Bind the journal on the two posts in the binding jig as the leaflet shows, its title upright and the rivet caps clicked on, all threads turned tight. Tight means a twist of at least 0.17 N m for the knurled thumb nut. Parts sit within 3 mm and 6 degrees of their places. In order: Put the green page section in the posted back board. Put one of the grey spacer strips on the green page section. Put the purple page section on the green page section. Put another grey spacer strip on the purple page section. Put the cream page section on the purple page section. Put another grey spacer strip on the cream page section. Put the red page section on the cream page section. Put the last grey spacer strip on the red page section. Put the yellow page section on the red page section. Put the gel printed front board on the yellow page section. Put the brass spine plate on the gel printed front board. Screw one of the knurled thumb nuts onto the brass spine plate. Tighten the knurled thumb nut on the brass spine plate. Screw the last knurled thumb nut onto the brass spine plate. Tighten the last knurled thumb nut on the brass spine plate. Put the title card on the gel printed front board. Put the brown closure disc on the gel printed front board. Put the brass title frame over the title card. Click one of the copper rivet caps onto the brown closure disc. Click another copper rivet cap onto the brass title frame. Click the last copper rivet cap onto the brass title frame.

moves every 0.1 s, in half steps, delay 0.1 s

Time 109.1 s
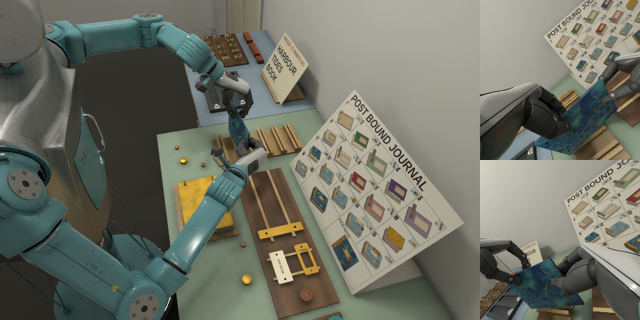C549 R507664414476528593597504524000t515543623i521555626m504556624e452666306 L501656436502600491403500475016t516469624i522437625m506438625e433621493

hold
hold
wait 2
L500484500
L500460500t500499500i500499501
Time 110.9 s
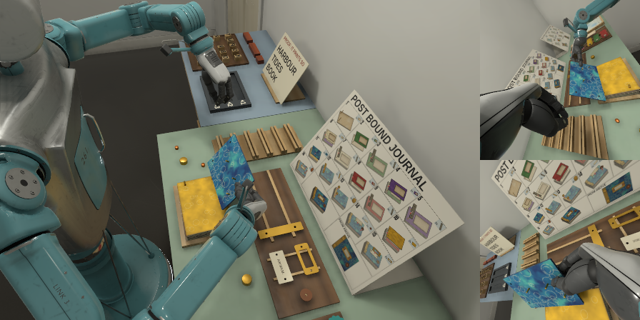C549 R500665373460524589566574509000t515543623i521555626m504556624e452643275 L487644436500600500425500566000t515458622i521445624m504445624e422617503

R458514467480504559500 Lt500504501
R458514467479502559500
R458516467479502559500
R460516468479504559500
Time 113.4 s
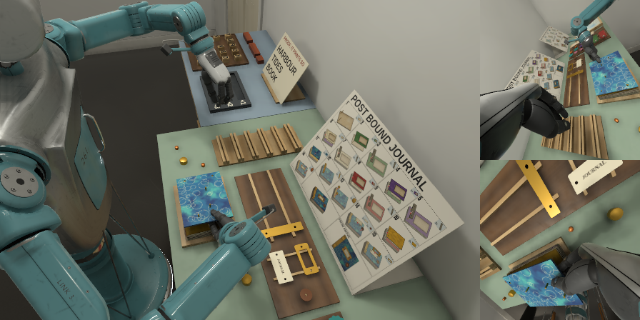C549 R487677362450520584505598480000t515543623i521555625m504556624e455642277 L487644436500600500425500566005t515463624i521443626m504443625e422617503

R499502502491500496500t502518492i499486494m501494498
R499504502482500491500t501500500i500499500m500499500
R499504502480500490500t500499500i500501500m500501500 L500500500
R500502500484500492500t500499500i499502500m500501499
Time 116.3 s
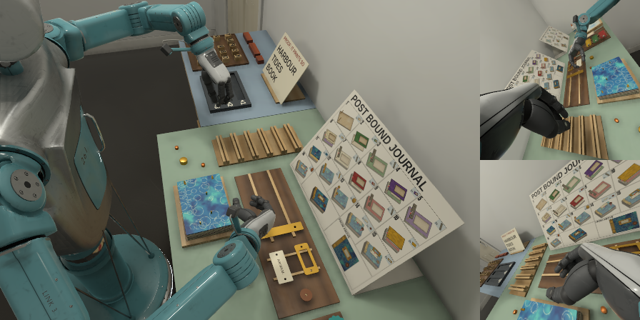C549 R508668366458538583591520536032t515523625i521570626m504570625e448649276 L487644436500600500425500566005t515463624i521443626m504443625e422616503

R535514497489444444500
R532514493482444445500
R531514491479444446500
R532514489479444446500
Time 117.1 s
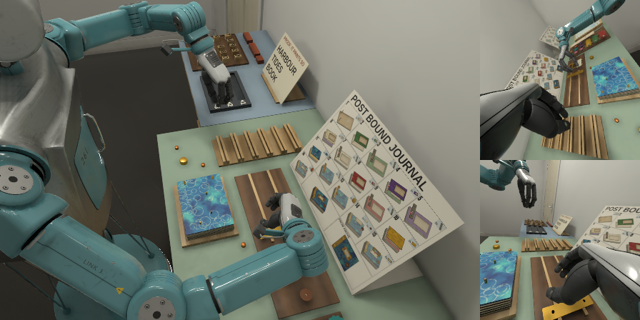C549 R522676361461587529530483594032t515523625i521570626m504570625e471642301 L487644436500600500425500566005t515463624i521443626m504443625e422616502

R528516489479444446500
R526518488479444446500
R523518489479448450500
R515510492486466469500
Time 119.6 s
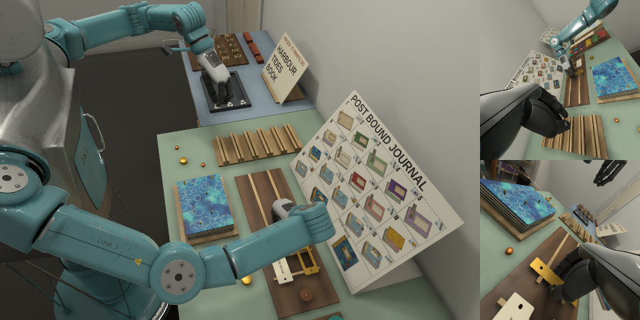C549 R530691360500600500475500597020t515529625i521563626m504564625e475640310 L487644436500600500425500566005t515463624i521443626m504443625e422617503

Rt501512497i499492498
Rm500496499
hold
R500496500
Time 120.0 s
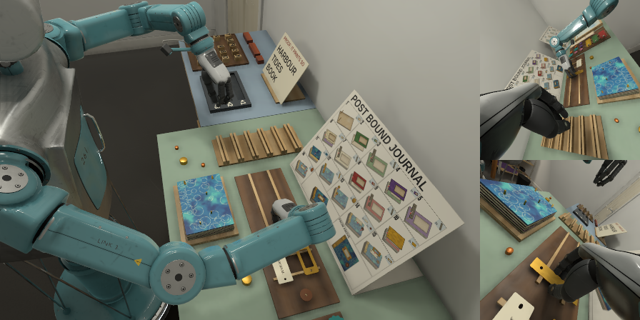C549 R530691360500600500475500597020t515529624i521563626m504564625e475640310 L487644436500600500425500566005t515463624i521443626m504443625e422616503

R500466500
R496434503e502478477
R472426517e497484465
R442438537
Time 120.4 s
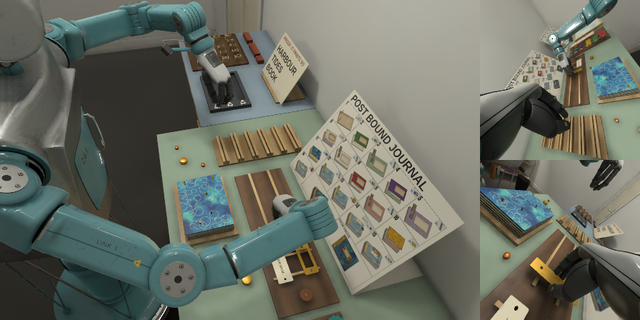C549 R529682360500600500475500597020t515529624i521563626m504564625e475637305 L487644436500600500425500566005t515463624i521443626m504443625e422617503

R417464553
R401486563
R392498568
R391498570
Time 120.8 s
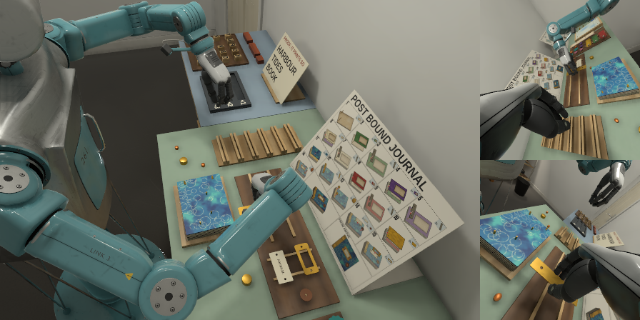C549 R511675372501600499475501597020t515529624i521563626m504564625e471642300 L487644436500600500425500566005t515463624i521443626m504443625e422617503

R392498572
R390500572
R391498570
R397500566
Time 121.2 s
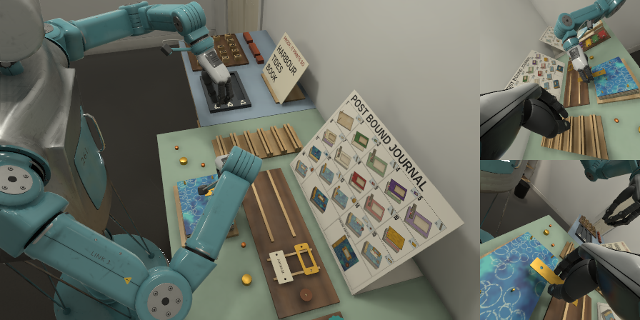C549 R488675386500600499475501597020t515529624i521563626m504564625e468648303 L487644436500600500425500566005t515463624i521443626m504443625e422617503

R423510550
R454518531
R478516514
hold
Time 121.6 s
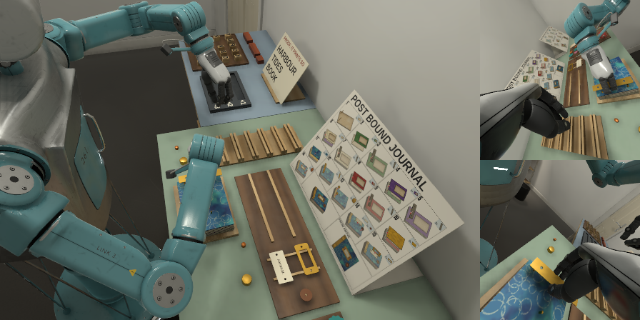C549 R473677395500600500475500597020t515529624i521563626m504564625e467652307 L487644436500600500425500566005t515463624i521443626m504443625e422617502

R500500500502498501500
hold
hold
R501510498502500501500
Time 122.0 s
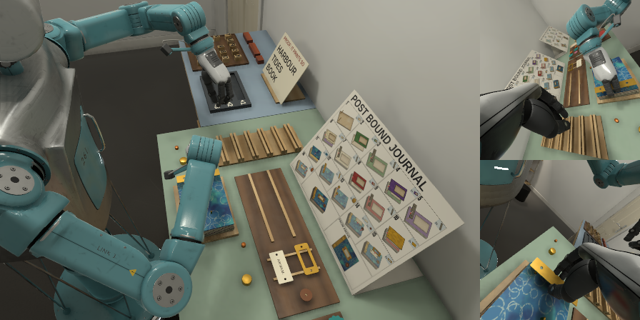C549 R473677395500600501474499597020t515529624i521563626m504564625e467652307 L487644436500600500425500566005t515463624i521443626m504443625e422617502

R501516498501498503500
R500512500501498503500
hold
R500502500
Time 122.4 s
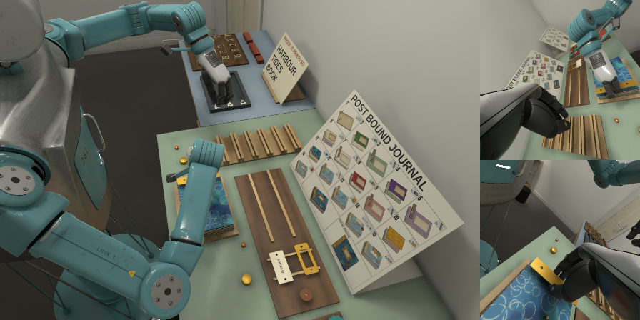C549 R473680395498600501474498596020t515529624i521563626m504564625e466653307 L487644436500600500425500566005t515463624i521443626m504443625e422617503

hold
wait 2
R500502500t500511497
R500506500
R500510500
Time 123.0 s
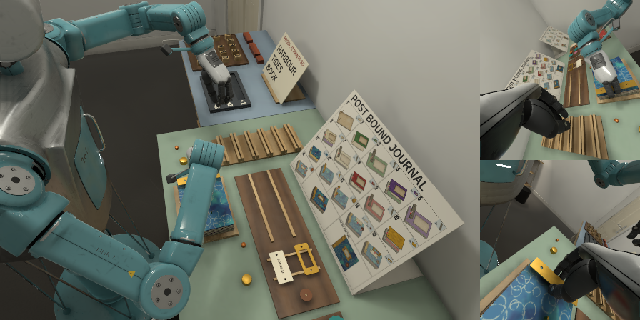C549 R473680395498600501474498596020t515529624i521563626m504564625e466653306 L487644436500600500425500566005t515463624i521443626m504443625e422617503

hold
hold
hold
Rt500506499i500496499m500498499
Rt501500500i500499500m500499500
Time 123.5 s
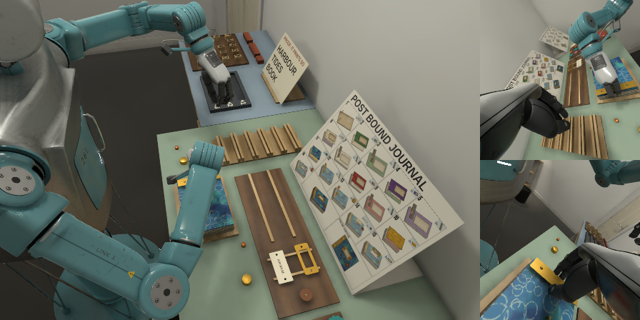C549 R473681395498600501474498596020t514529625i521564626m504564626e465653306 L487644436500600500425500566005t515463624i521443626m504443625e422617503

Rt500499500i500501500m500501500
Rt500498500i500502500m500502500
Rt500498500i500502500m500503500
Rt500497500i500503500m500503500
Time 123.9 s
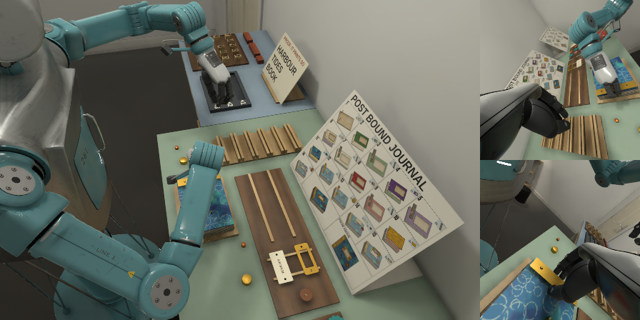C549 R473681395498600501474498596024t514527625i521565626m504566626e465653306 L487644436500600500425500566005t515463624i521443626m504443625e422617503

Rt500495500i500505500m500504500
Ri500504500
Rt501496500
Ri500500499m501500500
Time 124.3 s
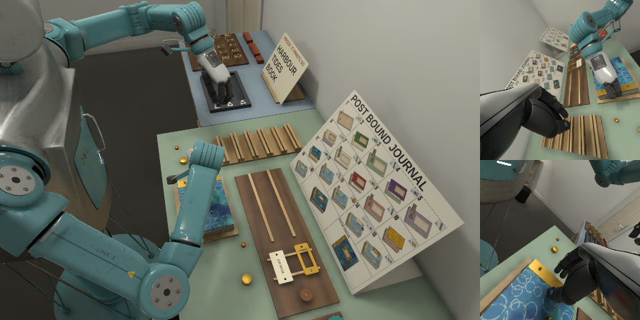C549 R473681395498600501474498596032t515523625i521570626m504570626e465653306 L487644436500600500425500566005t515463624i521443626m504443625e422617503

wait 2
Rt500500499
hold
Rt500501500
R500498500t500499500i500503500m500503499
R494462508500508500500t500497501i500505501m500505500
R489418519498520499500i500505500
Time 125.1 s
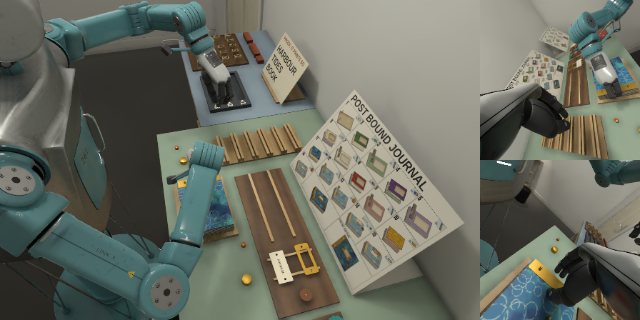C549 R473681395498600501474498597034t515522624i521571625m504571625e466653307 L487644436500600500425500566005t515463624i521443626m504443625e422617502

R476432546494544499500
R460478574493572501500t500499500
R450510591493588501500
R451520594494592499500
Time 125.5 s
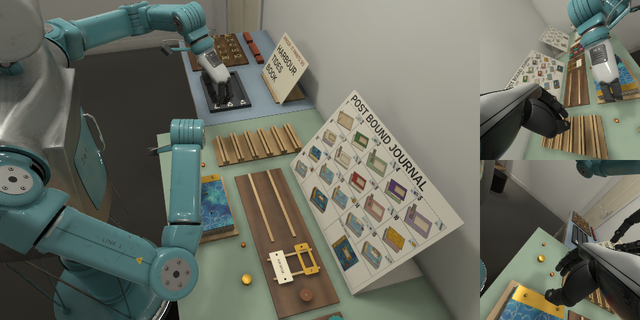C549 R467671407498600498513503599040t515519625i521575625m504574626e468653322 L487644436500600500425500566005t515463624i521443626m504443625e422617502

R459546576496576498500
R470578552498552499500
R483568525498528499500
R494532508
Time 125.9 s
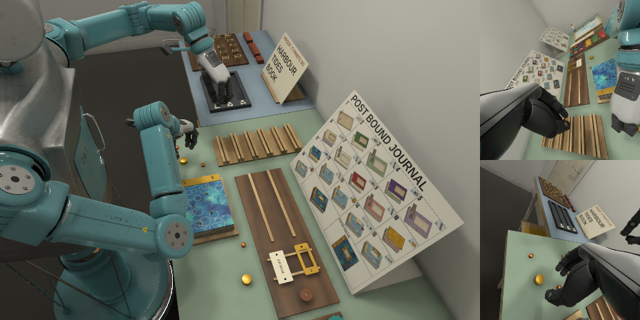C549 R459682420496600496557506582040t515519624i521575625m504574626e460661337 L487644436500600500425500566005t515463624i521443626m504443625e422617502

hold
hold
hold
R500502500
hold
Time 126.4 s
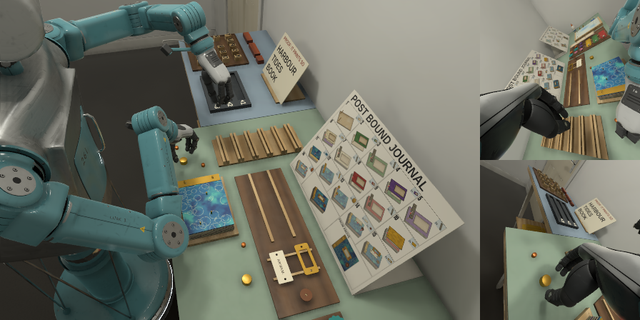C549 R459684421497600496559505581040t515519624i521575625m504574626e460661337 L487644436500600500425500566005t515463624i521443626m504443625e422617502

R502504501
hold
hold
hold
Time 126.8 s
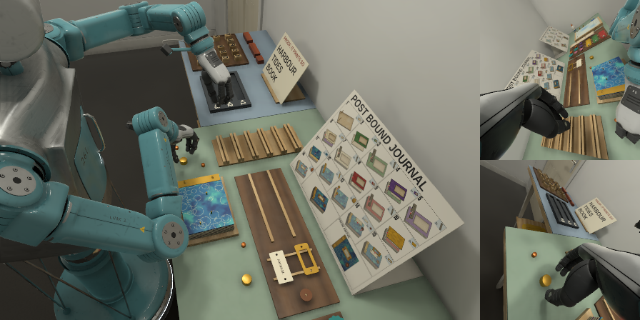C549 R459684421497600495558505581040t515519624i521575625m504574626e460661337 L487644436500600500425500566005t515463624i521443626m504443625e422617503

R496518505
R493536510
R495540511
R497532505
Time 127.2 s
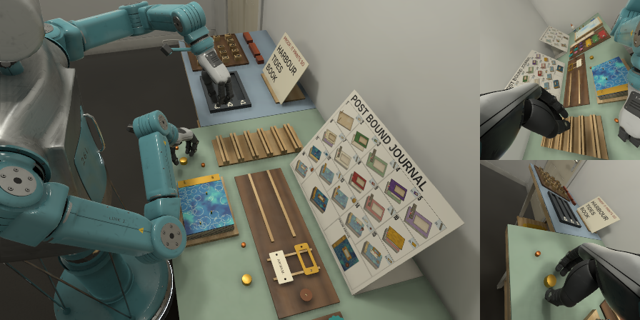C549 R458690423497600495559506581040t515519624i521575625m504574626e458663336 L487644436500600500425500566005t515463624i521443626m504443625e422617503

R499518502
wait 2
Rt500503500i500498500m500497500
Rt500506500i500496500m500495500
hold
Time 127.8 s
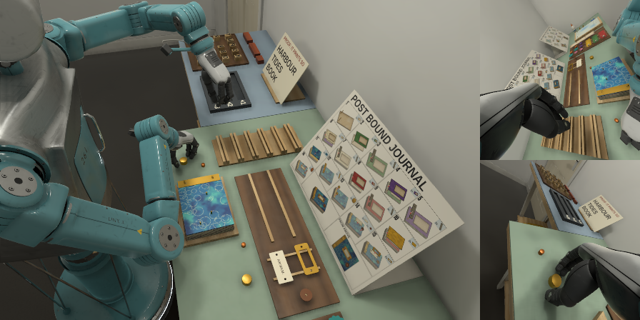C549 R458692423497600496558505581038t515520625i521574625m505573625e457664336 L487644436500600500425500566005t515463624i521443626m504443625e422617503

Rt500505500i500496500m500495500
Rt500504500i500496500m500495500
Rt500504500m500495500
Rt500505500i500496500m500495500
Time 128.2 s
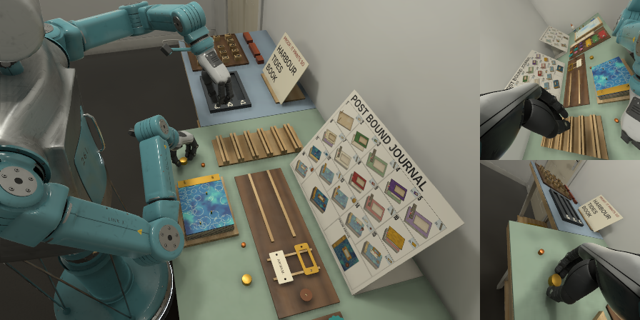C549 R458692423497600496558505581025t515527625i521569625m505565625e457664336 L487644436500600500425500566005t515463624i521443626m504443625e422617503

Rt500505500i500496500m500495500
Rt500505500m500495500
Rt500499500i500496501m499500500
Ri500496500
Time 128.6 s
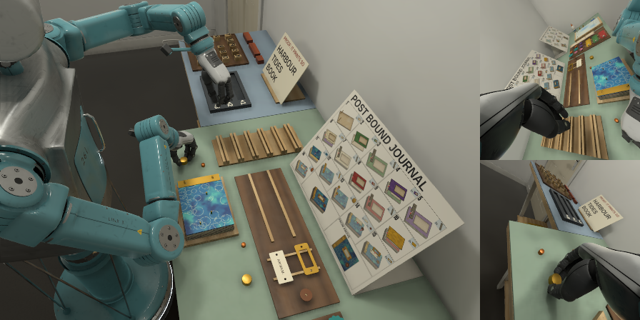C549 R458692423497600496558505581020t515529625i521565625m504562626e457664336 L487644436500600500425500566005t515463624i521443626m504443625e422617503

Rt500504499i500499500m500498499
Rt501511498i500498499m500496499
Rt501513497i500497499m500495499
Rt500510498i500497499m500497499
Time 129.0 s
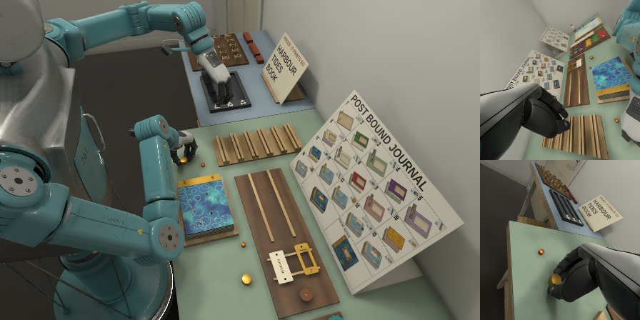C549 R458692423497600496558505581018t516530625i521565625m504562626e457664336 L487644436500600500425500566005t515463624i521443626m504443625e422617502

R500502500i500496498m500496498
hold
hold
Rt500509497
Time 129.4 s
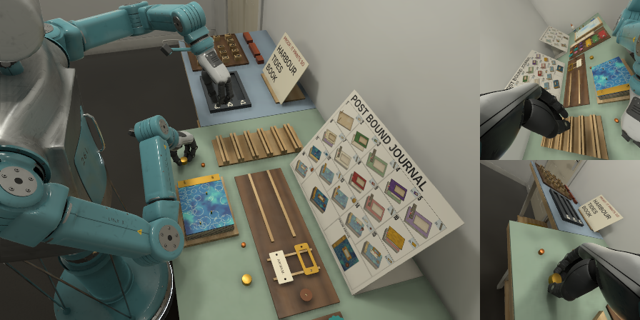C549 R458692423497600496558505581017t516531625i521565625m503561625e457664336 L487644436500600500425500566005t515463624i521443626m504443625e422617503

R500496500 L504506502
R500478500 L521540508500506500500
R500452500 L540576515500512500500
R502414501500498500500e530468525 L550596520500514500500
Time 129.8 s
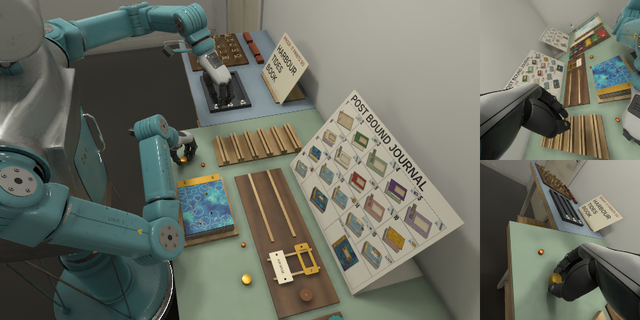C549 R458689423497600496559505581017t516531624i521565625m503562625e458663337 L489649437500600500427500568005t515463624i521443626m504443625e423620501

R503386499500492500500e553438528 L549590519501514498500e510532483
R508402488500464500500e561432498 L530558512501510498500
R515440474497432501500t500510498i500494499m501495499
R521474466496412500500t500511497i500493498
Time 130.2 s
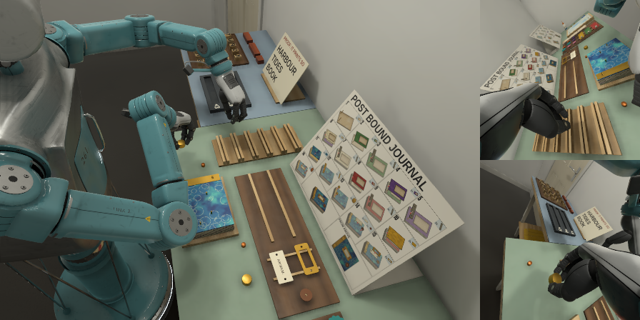C549 R460669420499600494536506593017t516532624i521565625m504562625e469651337 L497664440500600500433500574005t515463624i521443626m504443625e424625499

R522492464497402501500t500512497m501495498
R524500463497398501500
R524500463499396502500
R524500463499398502500
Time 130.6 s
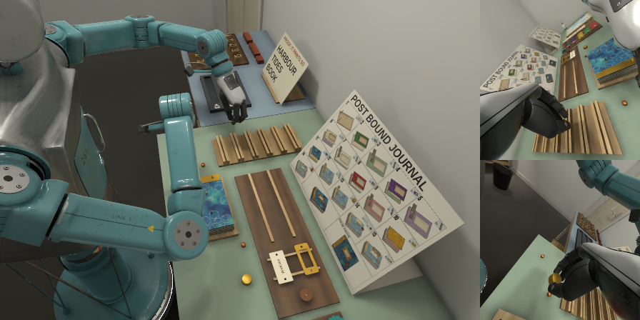C549 R464668413503600492475508596017t516532624i521565625m504562625e474644328 L497664440500600500433500574005t515463624i521443626m504443625e424625499

R524500463497400501500
R524500465497402501500
R521500466499404502500e518456527
R521500466499406502500e525432523
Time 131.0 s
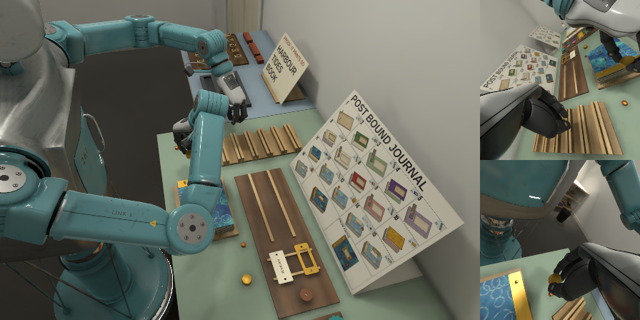C549 R469668406507600495417508555017t516532624i521565625m504562625e478637332 L497664440500600500433500574005t515463624i521443626m504443625e424625499

R522500464499406502500e526418524
R524500465499408502500e522416528
R523500467499408502500e514418531
R523498467499408502500e507426532
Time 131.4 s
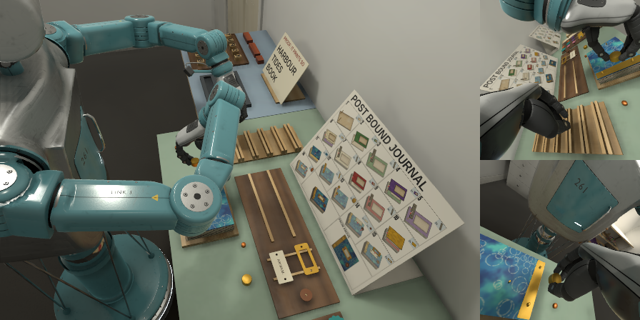C549 R474668399507600500401507491017t516532624i521565625m504562625e482620337 L497664440500600500433500574005t515463624i521443626m504443625e424625499

R521498466499408502500e502432532 L500500500
R524500465499408502500e500438524
R522500468499412502500e498448519
R512500479499444502500e498470508
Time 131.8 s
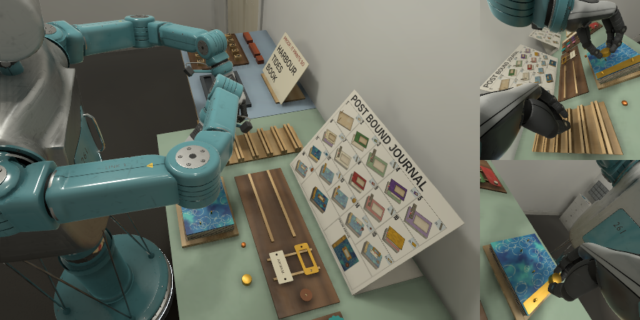C549 R478668391504600504428506431017t516532624i521565625m504562625e482607342 L497664440500600500433500574005t515463624i521443626m504443625e424625499

Re500488504
R501500498500496500500
hold
hold
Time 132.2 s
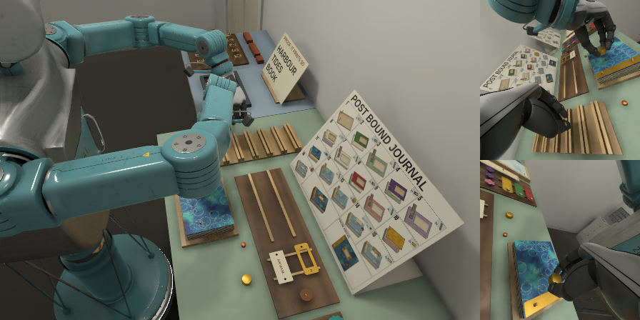C549 R479668390503600504441505420017t516532624i521565625m504562625e482605342 L497664440500600500433500574005t515463624i521443626m504443625e424625499

hold
hold
B496502500
B485507500
B472513500
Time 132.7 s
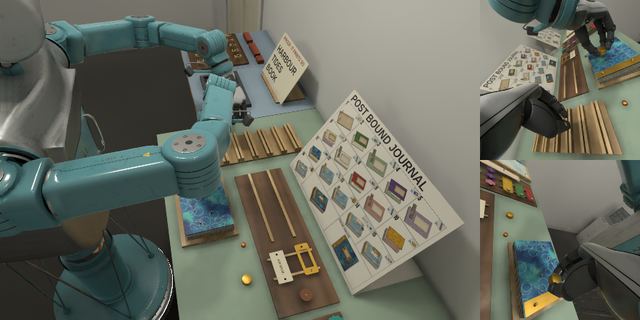C549 R478668390503600504441505420017t516532624i521565625m504562625e480605343 L497664440500600500433500574005t515463624i521443626m504443625e422625500

B466516500
B470514500
B483507500
hold
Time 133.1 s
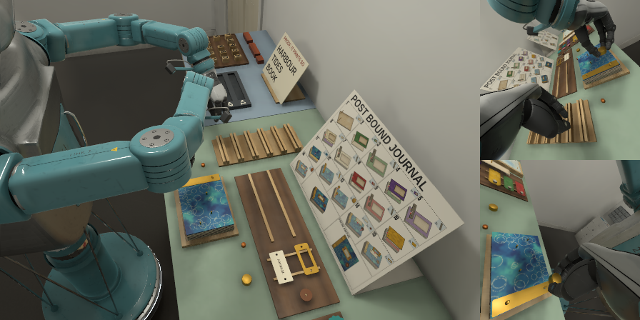C549 R463667393503600504441505420017t516532624i521565625m504562625e466605345 L481664443500600500433500574005t515463624i521443626m504443625e408625502

hold
hold
hold
Rt501512497m500494498
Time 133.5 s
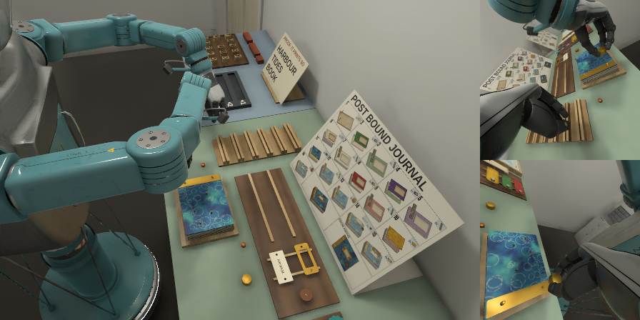C549 R464668392503600504441505420017t516532624i521565625m504562625e467605345 L482664443500600500433500574005t515463624i521443626m504443625e409625502

hold
hold
hold
R499518502
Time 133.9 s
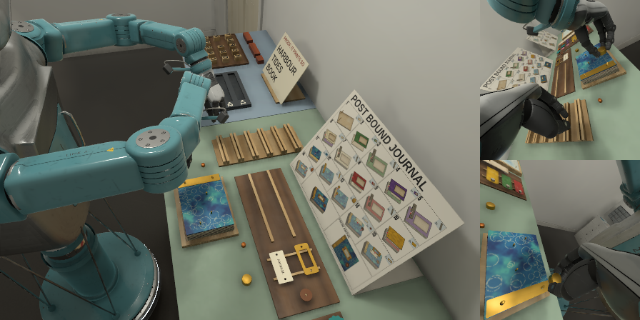C549 R464668392503600504441505420016t516532625i521565625m504561625e467605345 L482664443500600500433500574005t515463624i521443626m504443625e409625502

R499538502
R497540501
R498528499
R498514499
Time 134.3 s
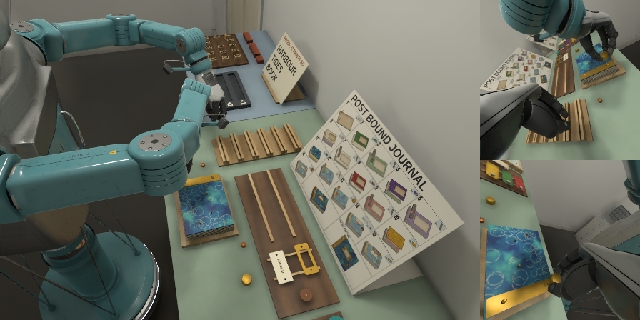C549 R464674393503600504440505420016t516532625i521565625m504561625e467610346 L482664443500600500433500574005t515463624i521443626m504443625e409625502

R500506500
hold
hold
hold
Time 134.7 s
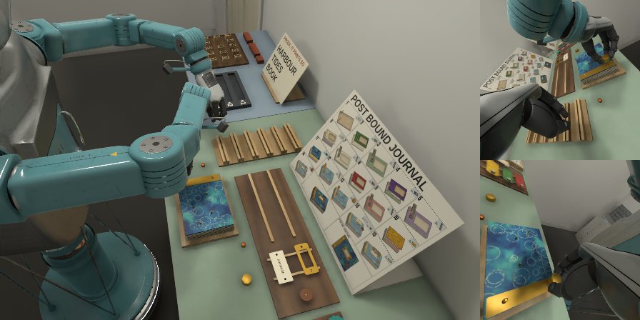C549 R464675392503600504441505420016t516532625i521565625m504561625e467610346 L482664443500600500433500574005t515463624i521443626m504443625e409625502

hold
R500498500
R500496500
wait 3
R502512501
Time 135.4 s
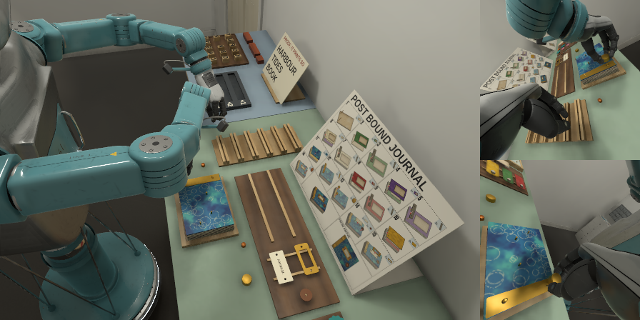C549 R464675392503600504441505420016t516532625i521565625m504561625e467610346 L482664443500600500433500574005t515463624i521443626m504443625e409625502

R501520503
R501516503
hold
hold
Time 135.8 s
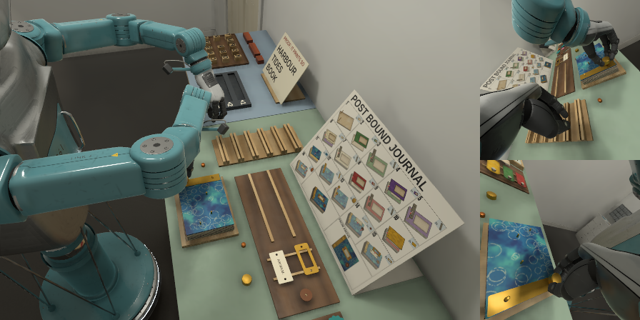C549 R464678393503600504440505420016t516532625i521565625m504561625e466612346 L482664443500600500433500574005t515463624i521443626m504443625e409625502

hold
R498500499
R497502501
R497506501
R500508500
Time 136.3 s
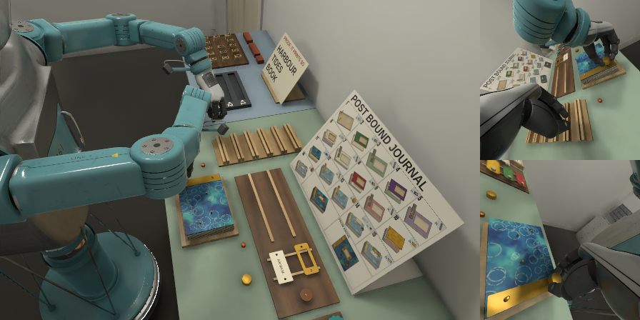C549 R464678393503600504441505420016t516532625i521565625m504561625e466612346 L482664443500600500433500574005t515463624i521443626m504443625e409625502

R500506500
hold
R500500500
hold
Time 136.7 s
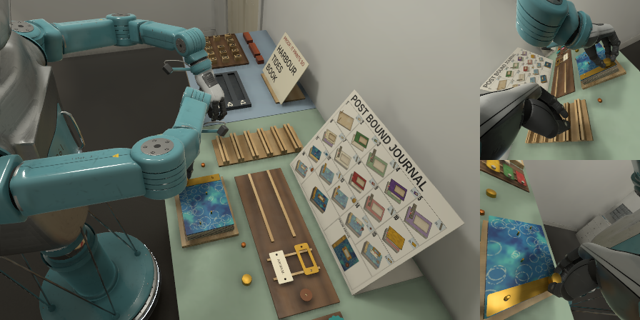C549 R464679393503600504440505420016t516532625i521565625m504561625e466613347 L482664443500600500433500574005t515463624i521443626m504443625e409625502

hold
R500504500
R500508500500508500500
R500508500501548498500e504504482
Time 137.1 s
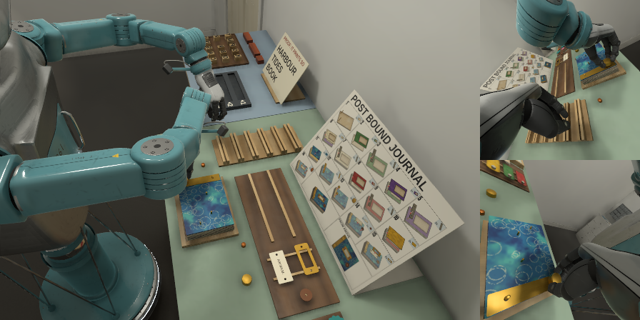C549 R464680393503600504440505420016t516531625i521565625m504561625e466613347 L482664443500600500433500574005t515463624i521443626m504443625e409625502

R500502500501590498500e509504458
R500502500502612496500
R500502500502616496500
R500502500502616496500e506502414
